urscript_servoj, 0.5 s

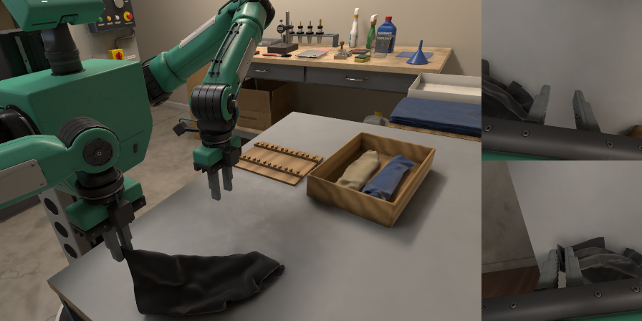R joints 105 59 -94 131 -79 92 -102, 425 -241 123, 0 -1 -100, 11 99 -1, 10. L joints 123 16 -117 110 116 -65 74, 480 7 113, 0 -1 -100, 11 99 -1, 33. Torso joints 501. Base. Camera 830 -488 514, -45 76 -48, 87 48 -6
servoj([1.8273, 1.0312, -1.6345, 2.2791, -1.3727, 1.6102, -1.7877]) # right
rq_move(231) # right
servoj([2.1475, 0.2809, -2.0402, 1.9191, 2.0311, -1.1388, 1.2963]) # left
rq_move(178) # left
set_torso([0.501])
set_base([0.000, 0.000, 0.0000])

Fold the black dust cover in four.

servoj([1.8320, 1.0684, -1.6601, 2.2369, -1.3899, 1.6093, -1.8689]) # right
rq_move(241) # right
servoj([2.1431, 0.2201, -2.0311, 1.8807, 2.0484, -1.1310, 1.3136]) # left
